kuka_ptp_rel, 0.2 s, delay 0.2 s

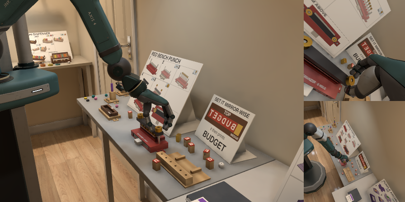R joints -43 40 118 -17 -21, 447 368 84, 20 -11 -97, 50 86 1, 31, tips 15 24 124, 24 70 126, 7 70 126. Torso joints 666. Base. Camera 1037 -275 474, -66 68 -32, 73 68 -3

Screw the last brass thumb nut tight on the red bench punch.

PTP_REL {A1 -0.49, A2 0.17, A3 1.02, A4 -2.67, A5 -5.44}
GRIP(31.0)
